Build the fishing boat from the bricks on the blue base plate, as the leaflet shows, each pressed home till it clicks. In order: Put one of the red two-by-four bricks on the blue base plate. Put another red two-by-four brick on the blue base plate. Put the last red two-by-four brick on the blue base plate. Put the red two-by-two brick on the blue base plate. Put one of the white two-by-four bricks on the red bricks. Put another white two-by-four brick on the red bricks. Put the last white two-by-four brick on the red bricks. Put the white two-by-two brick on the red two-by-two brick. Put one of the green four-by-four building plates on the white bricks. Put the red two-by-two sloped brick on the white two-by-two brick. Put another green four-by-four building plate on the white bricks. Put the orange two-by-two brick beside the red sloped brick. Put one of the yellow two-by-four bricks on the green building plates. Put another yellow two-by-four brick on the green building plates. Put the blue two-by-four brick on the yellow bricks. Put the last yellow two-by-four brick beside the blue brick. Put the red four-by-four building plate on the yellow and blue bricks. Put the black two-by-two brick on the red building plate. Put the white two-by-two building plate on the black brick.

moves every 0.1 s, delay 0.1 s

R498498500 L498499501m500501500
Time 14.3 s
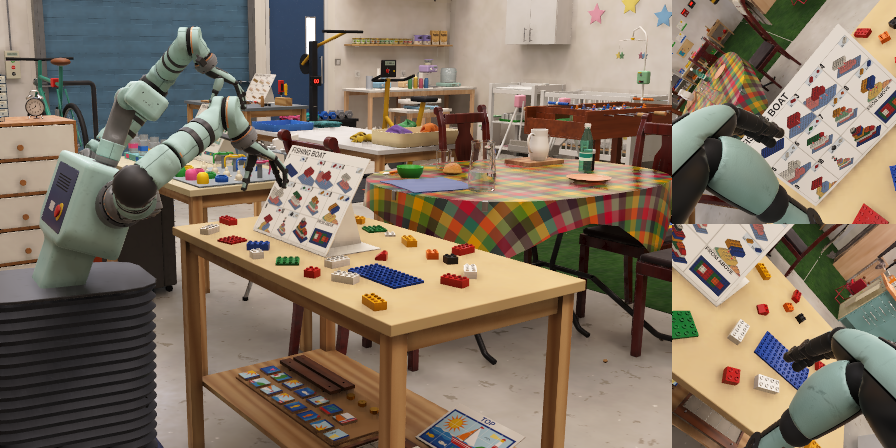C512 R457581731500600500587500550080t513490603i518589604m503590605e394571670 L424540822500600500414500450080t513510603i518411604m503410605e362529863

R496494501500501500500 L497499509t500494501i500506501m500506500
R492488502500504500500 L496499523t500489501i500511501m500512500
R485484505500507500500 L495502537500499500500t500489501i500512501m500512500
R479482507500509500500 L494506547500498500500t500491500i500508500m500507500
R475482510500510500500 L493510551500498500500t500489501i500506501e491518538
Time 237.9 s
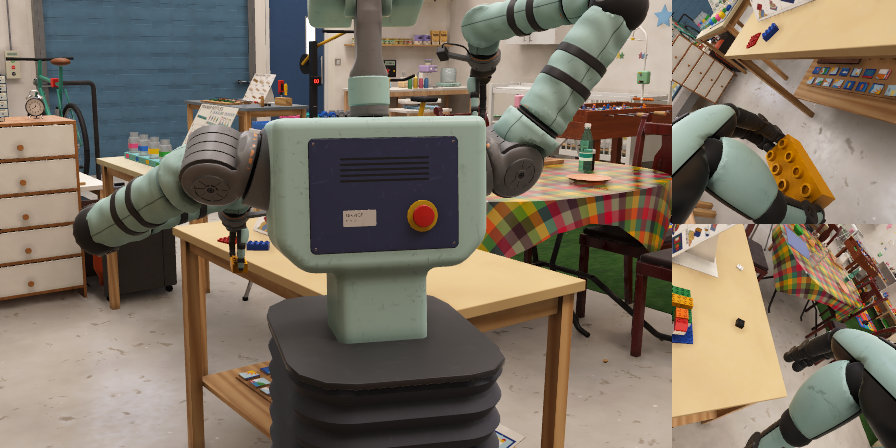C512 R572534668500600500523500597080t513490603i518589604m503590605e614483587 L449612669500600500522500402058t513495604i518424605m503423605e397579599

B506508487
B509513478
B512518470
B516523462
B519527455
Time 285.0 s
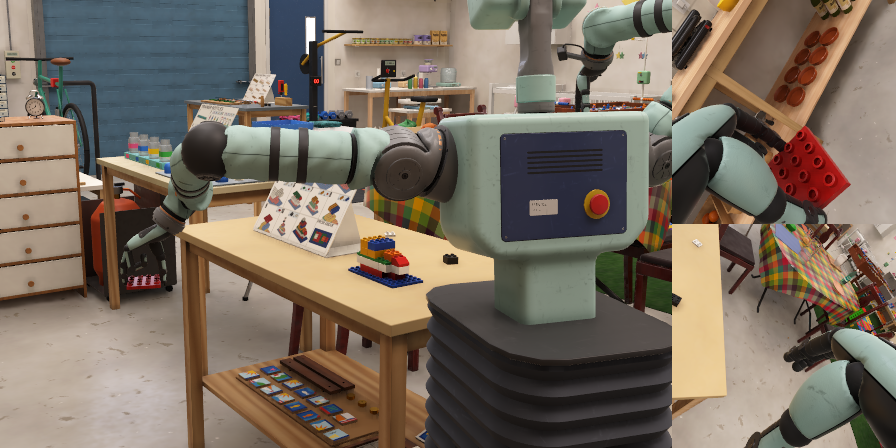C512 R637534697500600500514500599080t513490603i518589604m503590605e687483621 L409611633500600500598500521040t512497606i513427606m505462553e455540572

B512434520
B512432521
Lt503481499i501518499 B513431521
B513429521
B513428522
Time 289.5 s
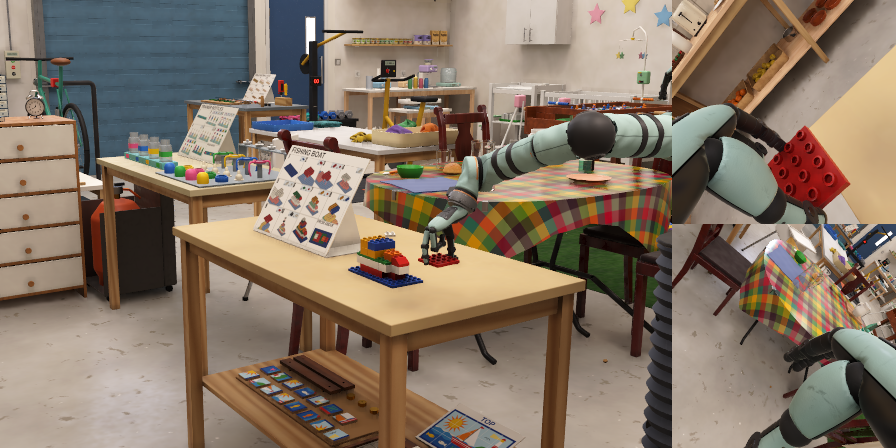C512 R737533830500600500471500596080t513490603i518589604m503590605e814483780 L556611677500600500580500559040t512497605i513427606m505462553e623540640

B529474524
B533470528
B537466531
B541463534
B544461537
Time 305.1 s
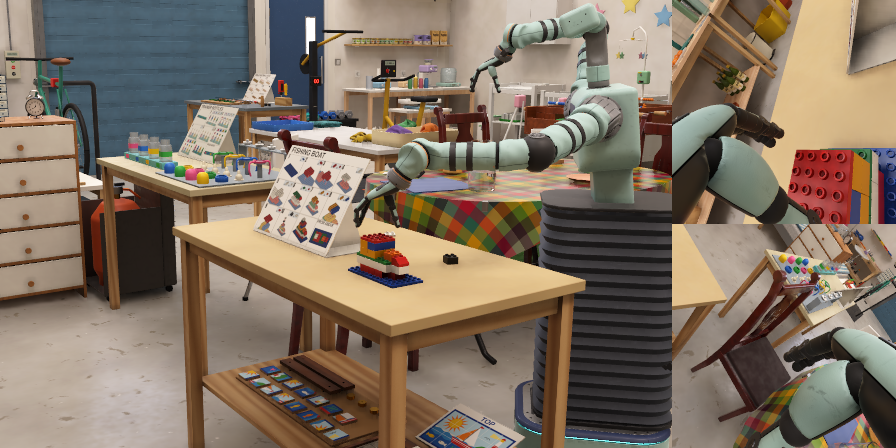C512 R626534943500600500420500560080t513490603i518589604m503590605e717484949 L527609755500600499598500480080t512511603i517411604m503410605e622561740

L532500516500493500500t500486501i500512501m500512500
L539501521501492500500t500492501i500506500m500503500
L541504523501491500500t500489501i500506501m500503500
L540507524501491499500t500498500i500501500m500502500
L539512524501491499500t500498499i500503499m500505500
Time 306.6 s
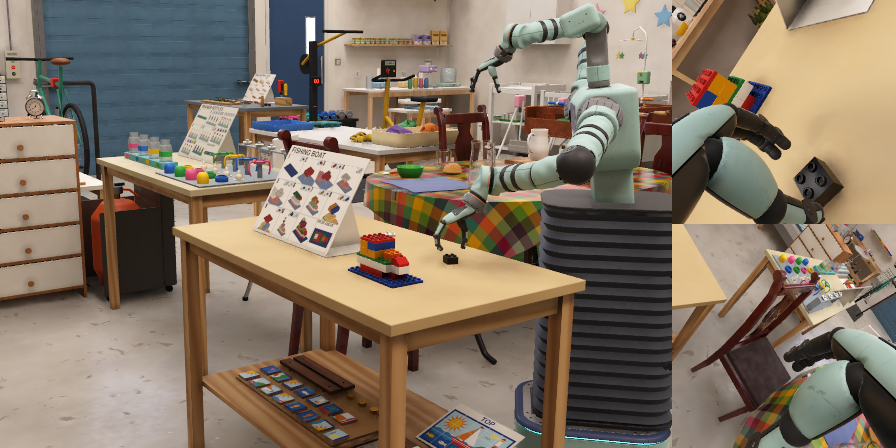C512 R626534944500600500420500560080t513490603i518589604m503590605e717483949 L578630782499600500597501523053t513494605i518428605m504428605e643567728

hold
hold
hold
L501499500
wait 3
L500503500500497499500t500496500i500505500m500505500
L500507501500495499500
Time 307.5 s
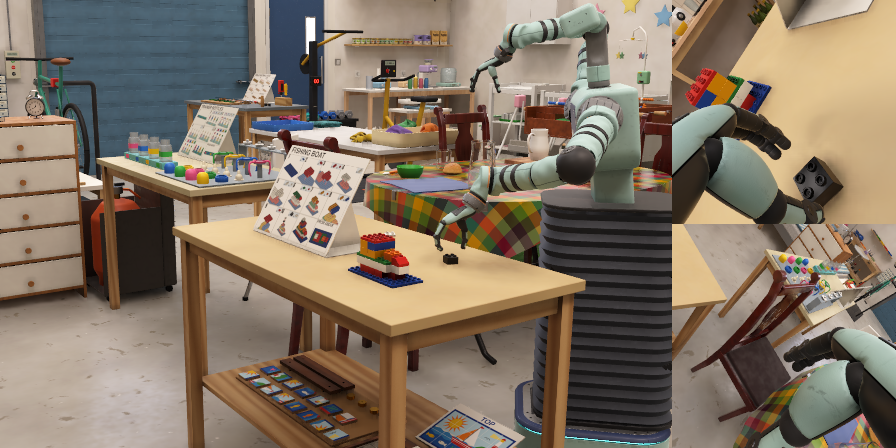C512 R626534943500600500420500560080t513490603i518589604m503590605e717483949 L578630782500600500597500524053t513494605i518428605m504428605e643567728

L500508501t500496500i500505500m500505500
L501507500t500496500i500505500m500505500
L501507500t500496500i500505500m500505500
L501507500t500496500i500505500m500505500
L501505500t500496500i500505500m500505500
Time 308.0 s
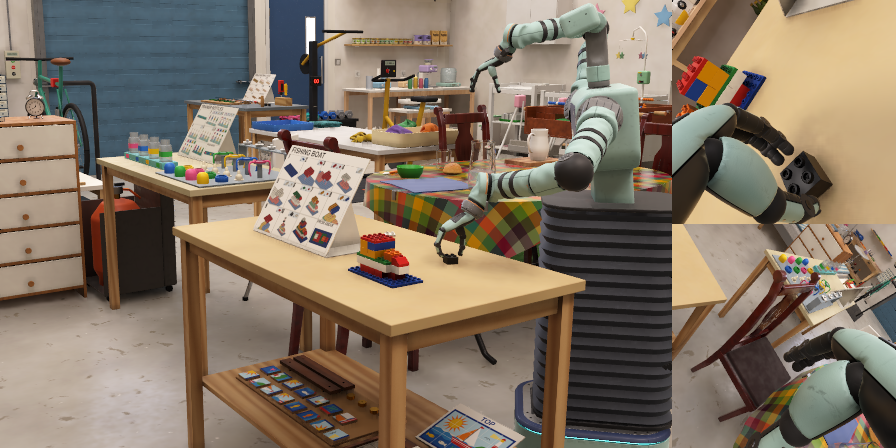C512 R626534943500600500420500560080t513490603i518589604m503590605e717483949 L578635782501600500596499527039t513488605i517436605m504436605e642572729

L501502500t500496500i500505500m500505500
L501500500t500495500i500505500m500505500
L501500500t500495500i500505500m500505500
L501500500t499500500i500505500m500502500
L501498500t500493499i500504499m500502499
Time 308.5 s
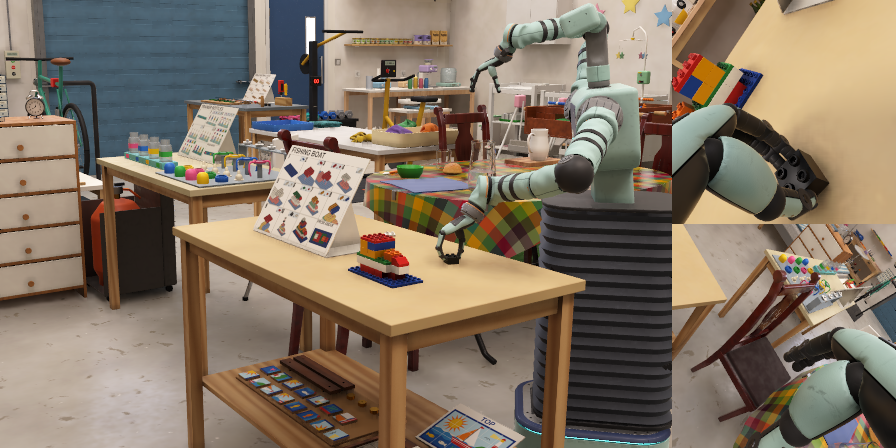C512 R626534944500600500420500560080t513490603i518589604m503590605e717483949 L578637782500600500596499527029t513483605i517442606m504442606e643573730

L501487500t501486497i500508498m500504499
L498473499t502479495i500510497m500505498
L486465493500498500500i500511497
L474464486500495500500t502479494i499513496m500508497
L466465483500493500500
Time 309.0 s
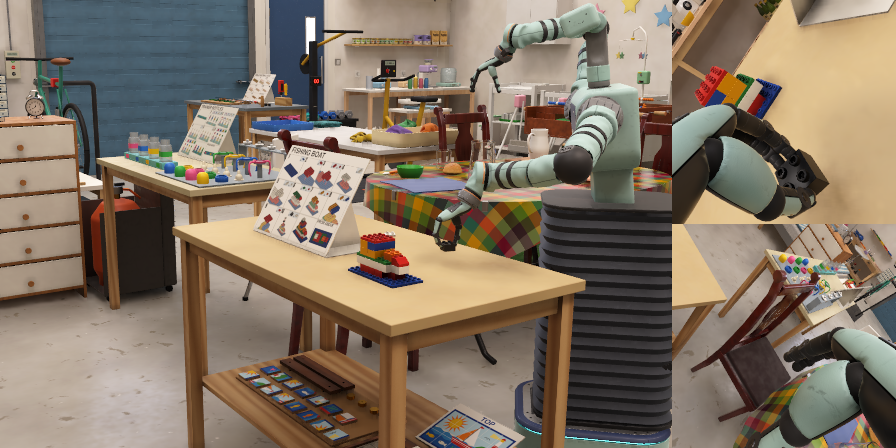C512 R626534943500600500420500560080t513490603i518589604m503590605e717483949 L574626780501600500596499529026t513482605i518443605m504442605e641567728

L461467482500493500500
L459471482500493500500
L458474482499492501500
L456480481499492501500
L454486479500492501500
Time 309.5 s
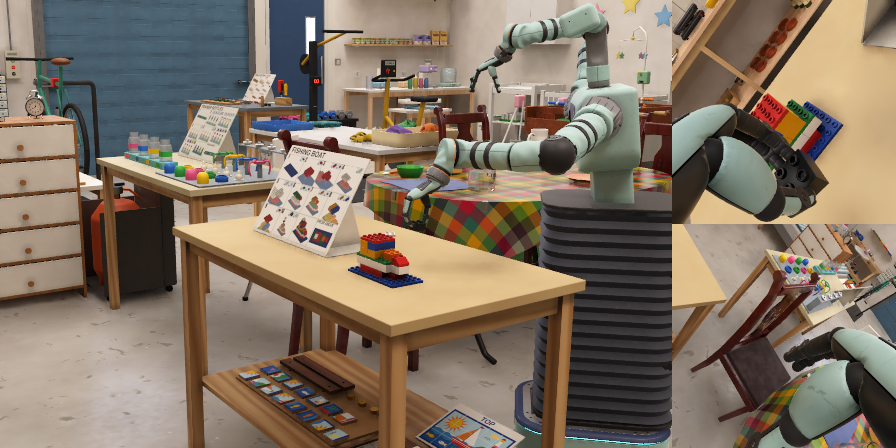C512 R626534943500600500420500560080t513490603i518589604m503590605e717483949 L551610770501600500590499543026t513482604i517443605m503443605e632562732

L453491478499493501500
L455494479499493501500
L463499483499494501500
L473504487499495501500
L486503493
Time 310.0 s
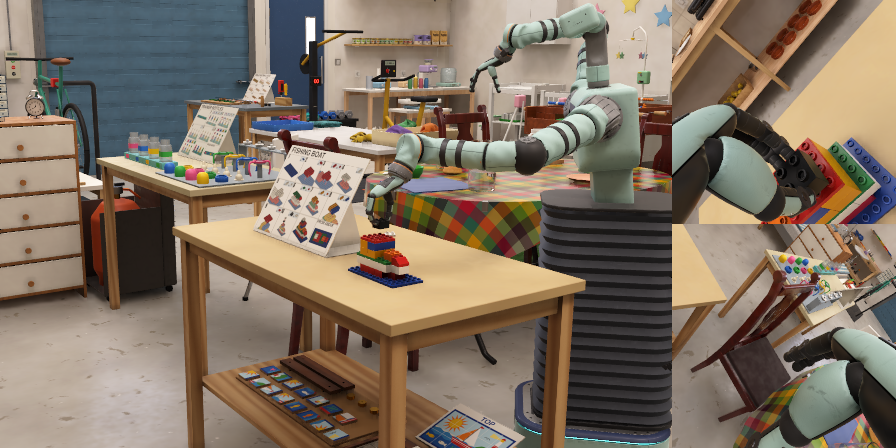C512 R625534943500600500420500560080t513490603i518589604m503590605e717483949 L527608759502600501584498554026t513482604i517443605m503443605e618564745

hold
hold
hold
L500503500500502502500
L500507500500504503500
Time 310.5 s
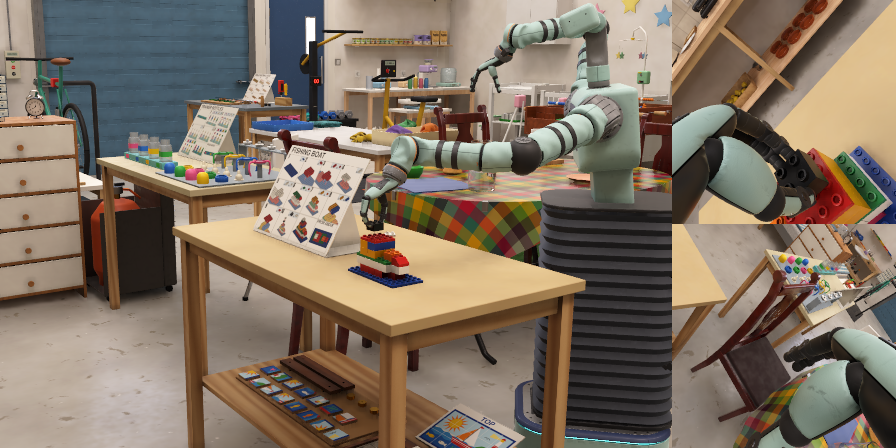C512 R626534943500600500420500560080t513490603i518589604m503590605e717484949 L525609758501600500583499555026t513482604i517443605m503443605e616564748

L500505500t501480495
L501502500500501501500
hold
L501499500
hold
hold
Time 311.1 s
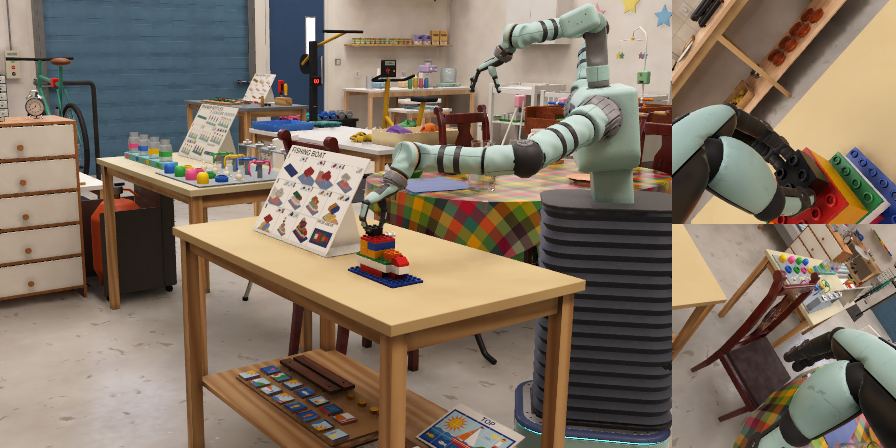C512 R626534943500600500420500560080t513490603i518589604m503590605e717484949 L524612758498600500585502552026t513482605i517443605m503443605e617566747

hold
L502498500501500499500
hold
L501499501
L501500501
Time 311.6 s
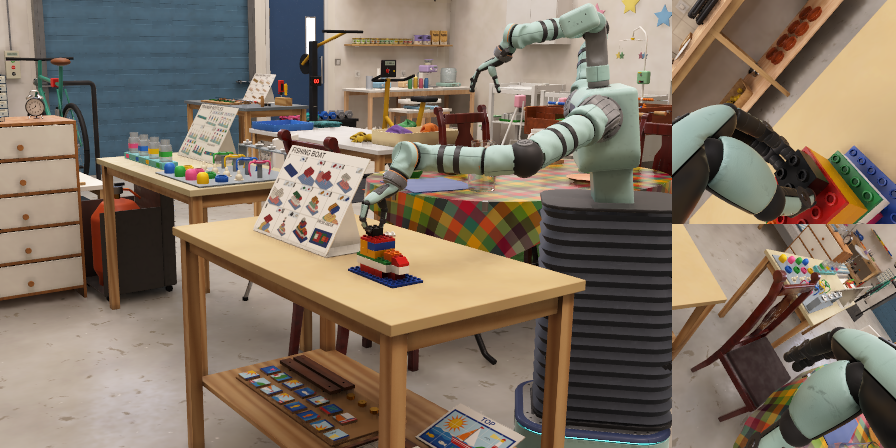C512 R626534943500600500420500560080t513490603i518589604m503590605e717484949 L524612758499600501585500552026t513482605i517443605m503443605e617566747

L501500500
L501500500
hold
hold
L501502500t502470489i500519493m501510496
L501505500t503463484i500524490m501513495
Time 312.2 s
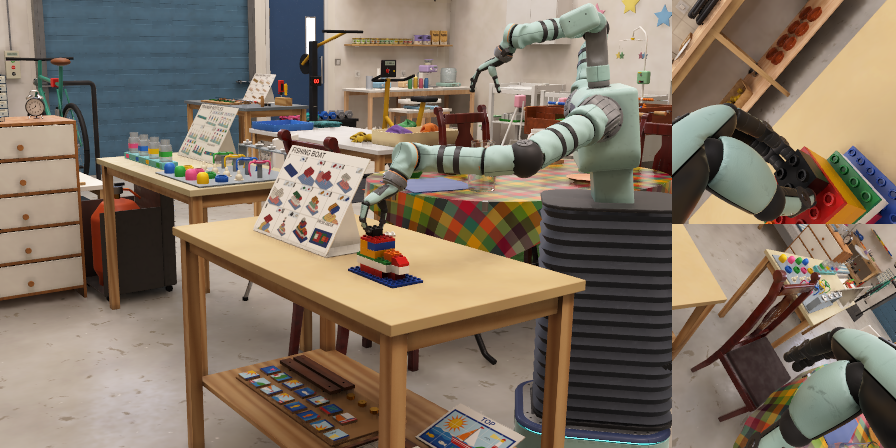C512 R626534944500600500420500560080t513490603i518589604m503590605e717483949 L524612758499600501585500552026t513482605i517443605m503443605e617566748

L501506500t503462483i500524490
L501508500i499525490
L501510500500500500500m500514496
L501510500
Lt505462483m500514495
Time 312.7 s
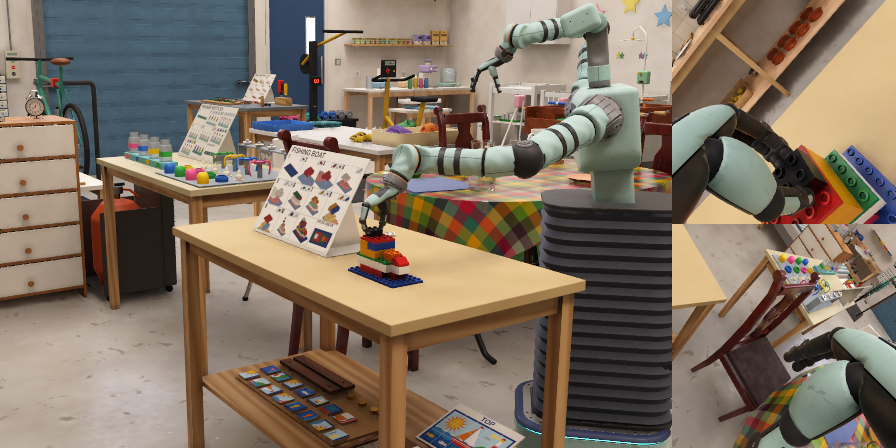C512 R626534944500600500420500560080t513490603i518589604m503590605e717483949 L524613758498600501585501552025t512481604i515443605m504443605e617567748

hold
hold
L501508499t504471489i502520493m500511496
L501506499t501489498i501507499m500504499
L501504499t500501500i499500500m500499500
L501502499i499499500
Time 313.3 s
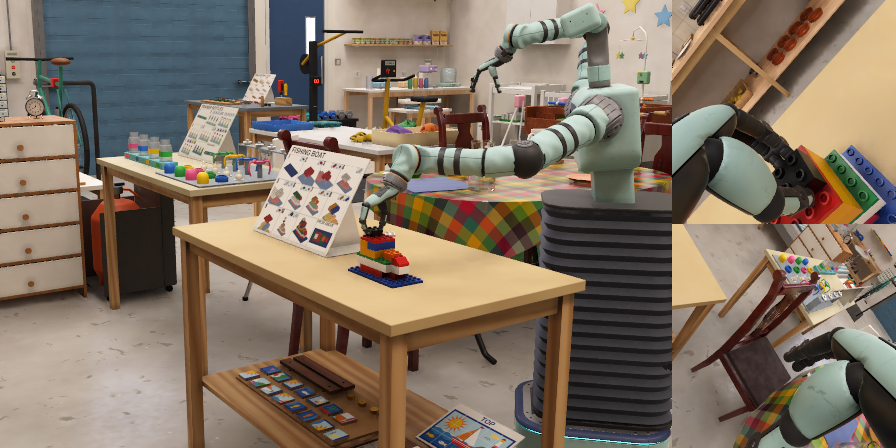C512 R626534944500600500420500560080t513490603i518589604m503590605e717483949 L524613758498600501585501552026t512481604i516443605m503443605e617567748

L501501499t500501500i499498500m500498500
L502498499t500501500i499497500m500498500
L502497499t500504499i500493500m500494500
L502496499t501509500i501488500m500490500
L501495500t501507500i502492500m500492500
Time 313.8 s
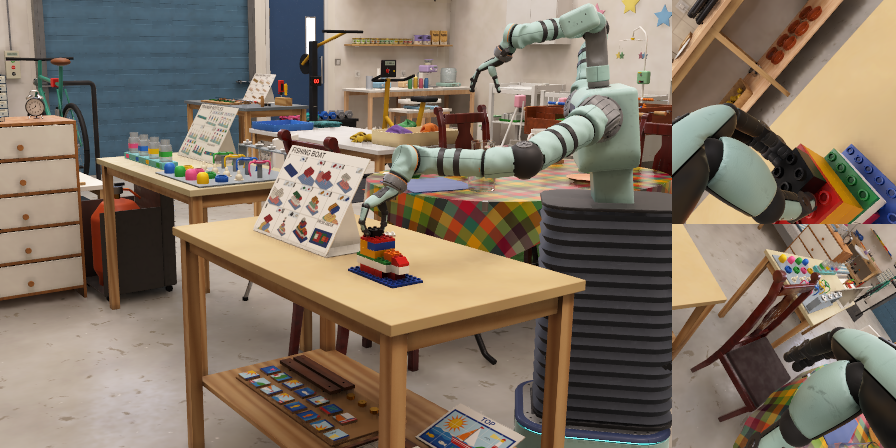C512 R626534944500600500420500560080t513490603i518589604m503590605e717484949 L524614758499600501585501552036t512486604i515437605m503438605e617567748

L501495501t501504500i502496500
L501492501t501500500i502500500m500499500
L501488500t500499500
L501482500e498490498
L502479500
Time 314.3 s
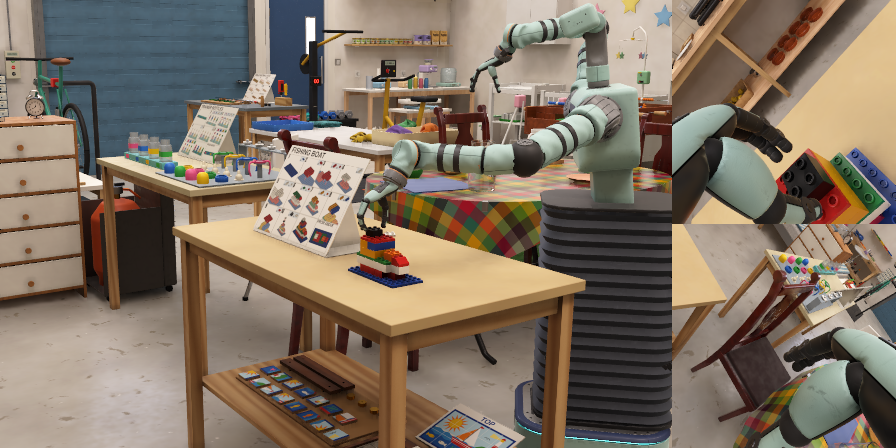C512 R626534943500600500420500560080t513490603i518589604m503590605e717484949 L524611758499600501585501552047t513491604i517431605m503431605e617566747

L502485500
hold
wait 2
Li500499500m500501500
Lt500505501i499494501m500508498
Lt500512501i497487501m501525483
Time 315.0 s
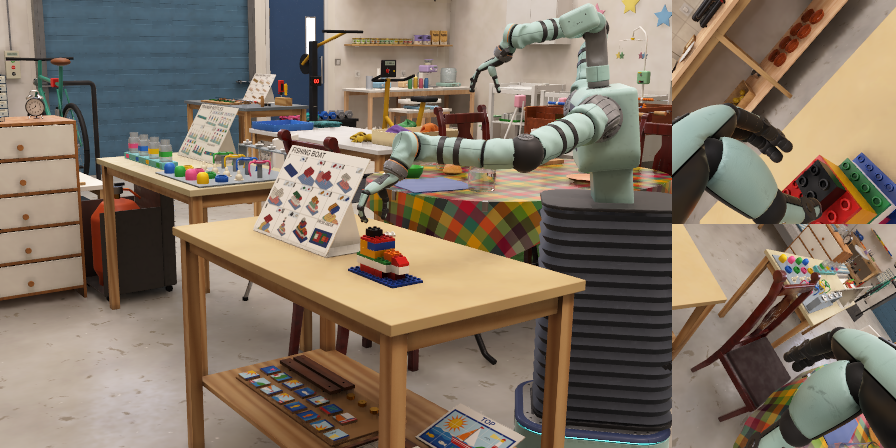C512 R626534943500600500420500560080t513490603i518589604m503590605e717484949 L524605758499600501585501552046t513490604i518431605m503431605e617562746

Lt500517500i496484499m501529467
Lt500515498i496487497m501521463
Li498493498m500508474
Lm501502489
Lm501501496
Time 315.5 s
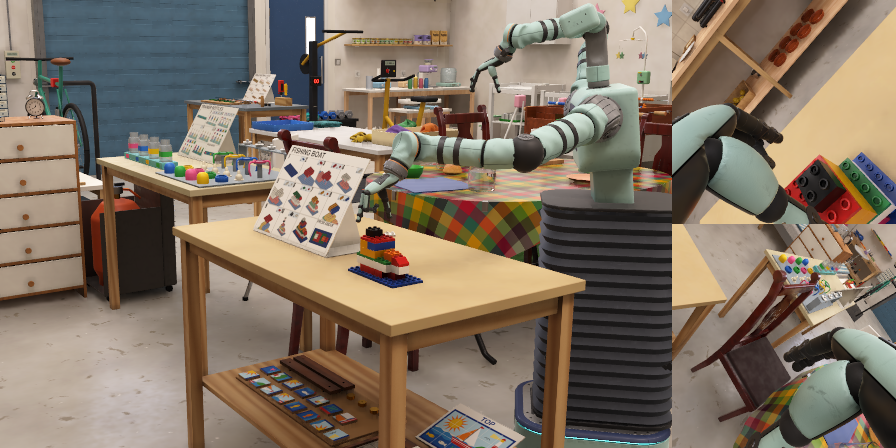C512 R626534943500600500420500560080t513490603i518589604m503590605e717484949 L524605758499600501585501552056t513508604i514414605m505462570e617562746

hold
L503496506t500492500i499505501m500500499
L507493516500502500500t500488496i499511497
L511494528500504500500t500485490i500512493
L515498538500504500500t500487487i500513486
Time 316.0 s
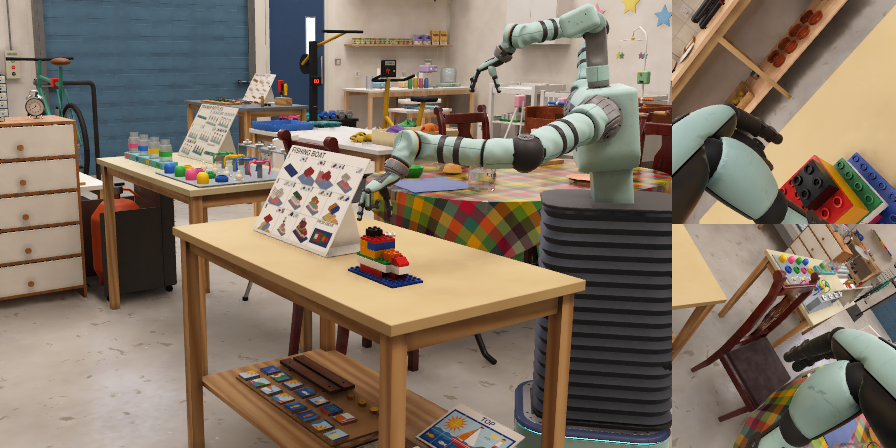C512 R626534943500600500420500560080t513490603i518589604m503590605e717484949 L525605760499600501586501552054t513506604i513415605m505463563e617562746

L518502544500505500500t500490490i500510489
L518505547500506499500t500494499i500505500m500500499
L517507548500506499500t500501499i500500498m500500499
L516508547500506500500t500496499i500501499
L515509547500506500500t501487495i502511494m500500498
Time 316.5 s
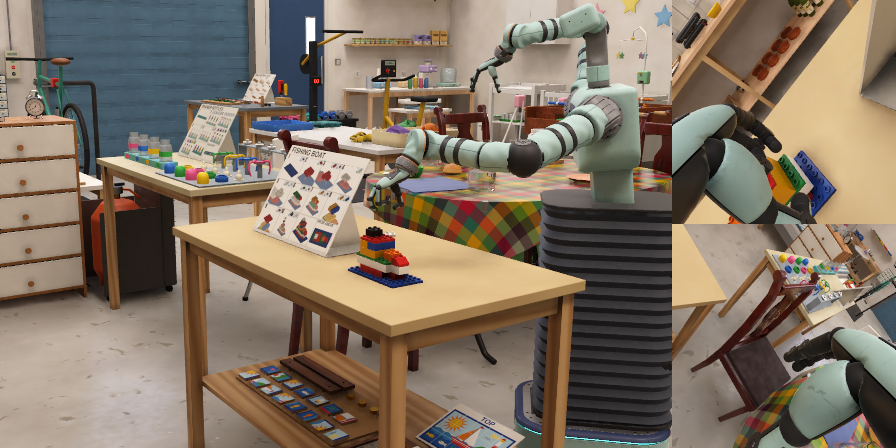C512 R626534943500600500420500560080t513490603i518589604m503590605e717484949 L533606782499600501590501543028t513489593i513432595m505463562e616567749

L513511547500506499500t500500499i500499499m500500501
L513512547500506499500t500503500i500499500m500500501
L512513547500506500500e491510524
L510513547500506500500
L509513547501506500500
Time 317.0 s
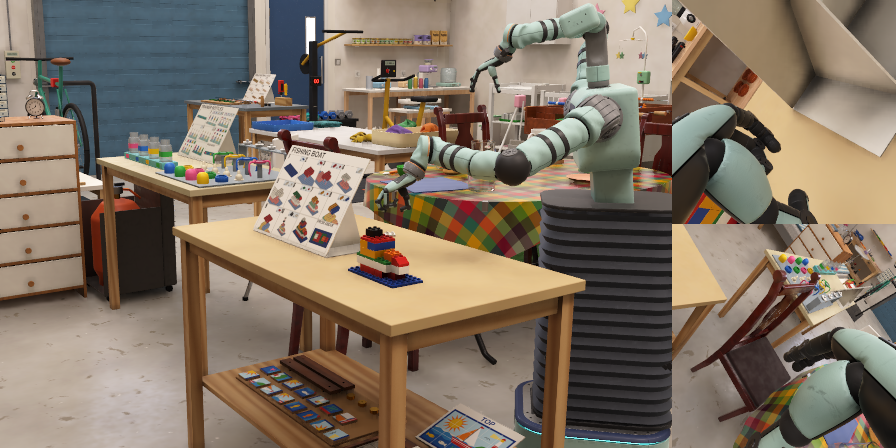C512 R626534944500600500420500560080t513490603i518589604m503590605e717483949 L541614811499600500595501532026t513487591i513434591m505463562e612573760

L508513547501506500500
L506513547500506500500
L504512547500506500500
L502511548500506500500
L500511547500506500500
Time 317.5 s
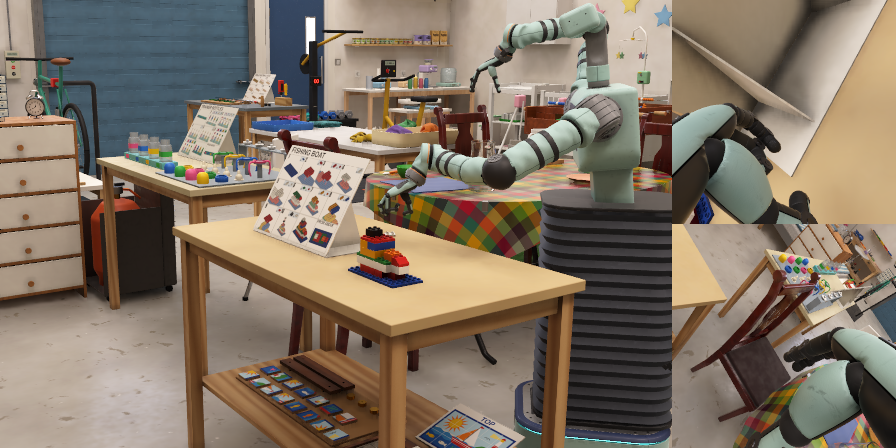C512 R626534944500600500420500560080t513490603i518589604m503590605e717483949 L544621835500600500598500522027t513488591i513434591m505463562e607579778

L498511546501505501500e495498541
L498511541501504501500
L498511532500503500500
L499508519
L500503507
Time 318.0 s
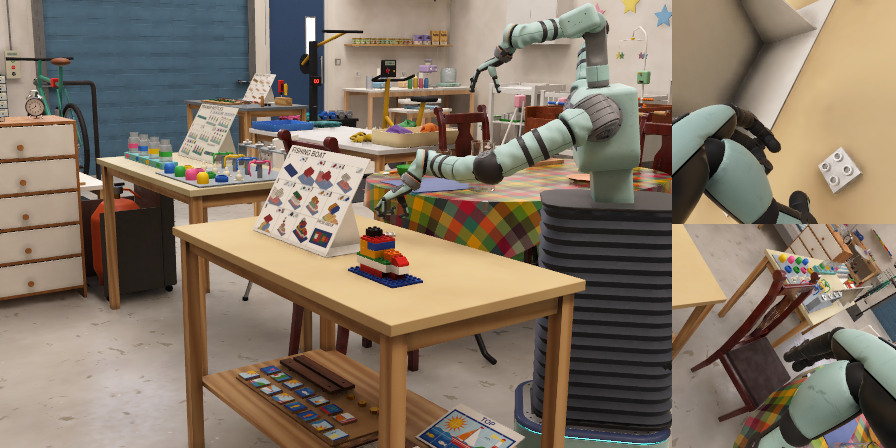C512 R626534944500600500420500560080t513490603i518589604m503590605e717483949 L543629861501600499599499512027t513488591i513434591m505463562e606579800

L501499500501500501500
hold
hold
hold
hold
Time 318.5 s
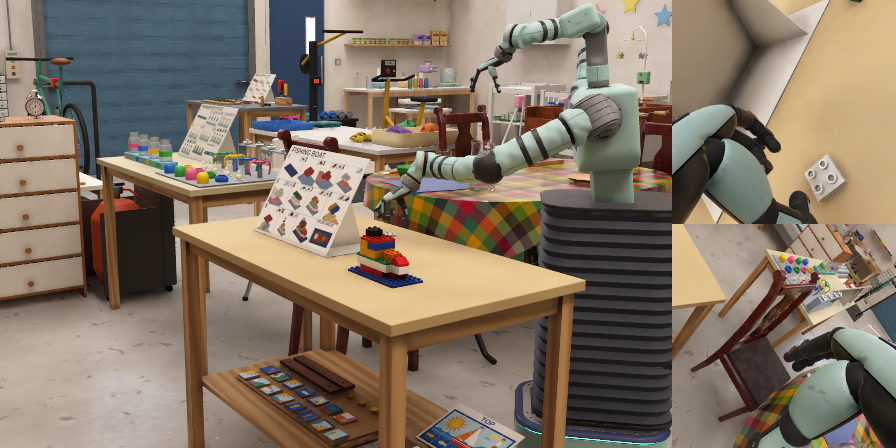C512 R626534944500600500420500560080t513490603i518589604m503590605e717483949 L543630863500600500599500512027t513488591i513434591m505463562e606579802

L500499498
hold
hold
hold
L500506502500504500500
L499514504500506500500
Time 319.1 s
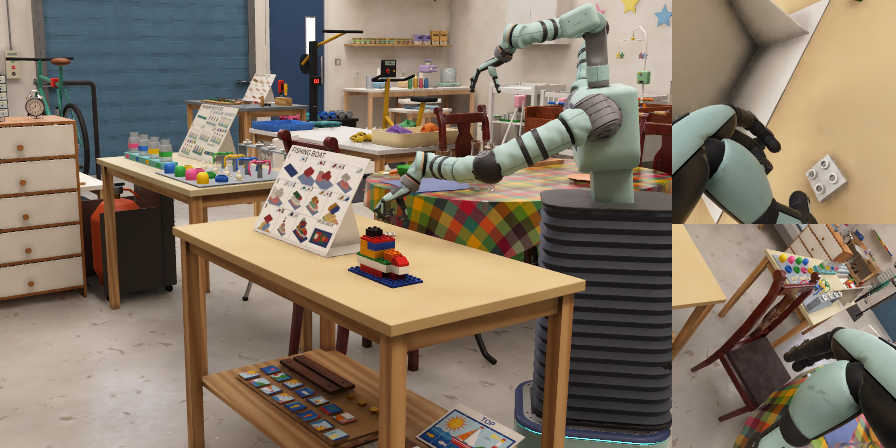C512 R626534944500600500420500560080t513490603i518589604m503590605e717483949 L542631863500600500599500511027t513488591i513434591m505463562e606579802

L499517503500504500500
L500518500
L501516499
L502512499
L502508499
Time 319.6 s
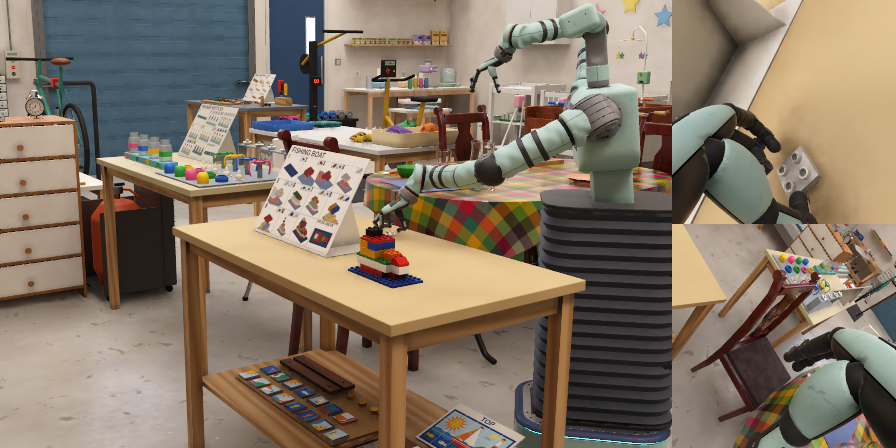C512 R626534944500600500420500560080t513490603i518589604m503590605e717483949 L542640864500600499600500506027t513488591i513434591m505463562e608581805

L501505499
L501503499
L501503499
hold
hold
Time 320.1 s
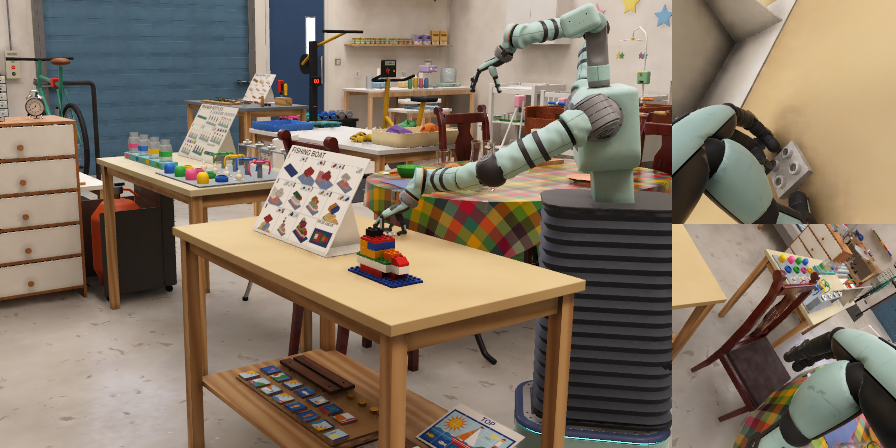C512 R626534944500600500420500560080t513490603i518589604m503590605e717483949 L542643864500600500600500506026t513488591i513434591m505463562e609582806

hold
Lt501495500i501505501
hold
hold
Li500505501
hold
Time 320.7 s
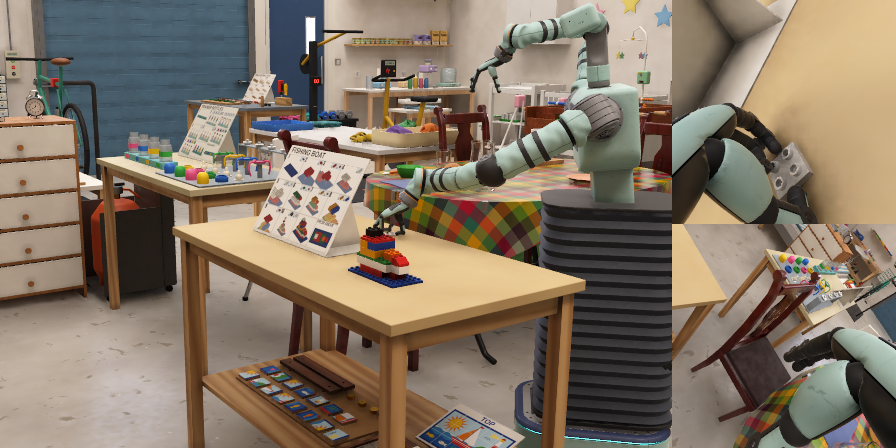C512 R626534944500600500420500560080t513490603i518589604m503590605e717483949 L542643864500600500600500506021t514484590i514436591m505463562e609582807

Lt500501500i500504500
L502502499t500504500i501504501
Li500504501
Li500504501
Li500504501
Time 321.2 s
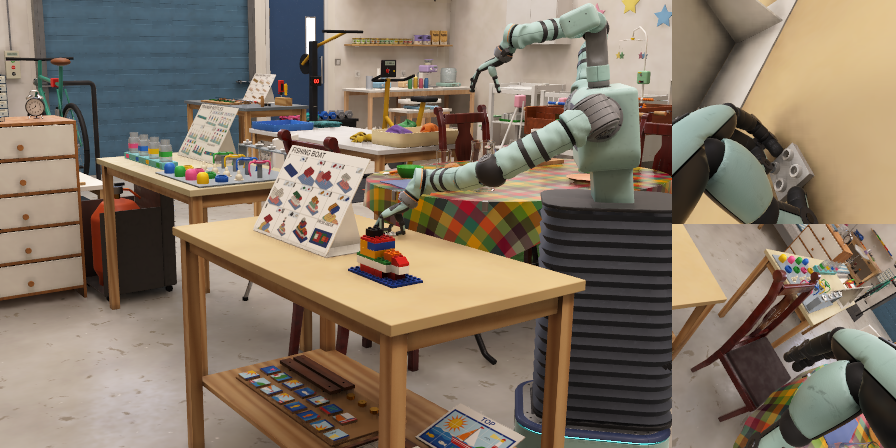C512 R626534944500600500420500560080t513490603i518589604m503590605e717483949 L542643864500600500600500506020t514485590i514442591m505463562e609582807

Li501504501
Lt500501500i500500501
Lt500498500i500501500m500500498
Lt500497500i500502499m500500497
Lt500497500
Lt500497500i500503500m500500497
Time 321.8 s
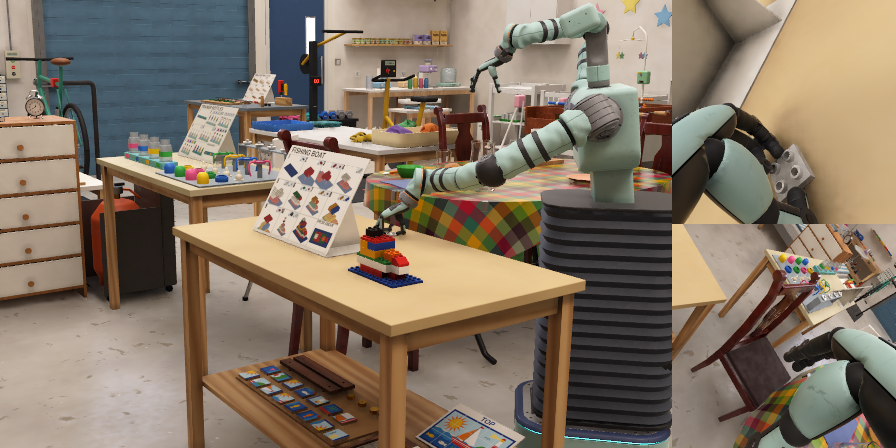C512 R626534944500600500420500560080t513490603i518589604m503590605e717483949 L542643864500600500600500506019t513485590i514443591m505463561e609582807

Li500504500
hold
Lm500500497
L500500498
L500497498
L501493498
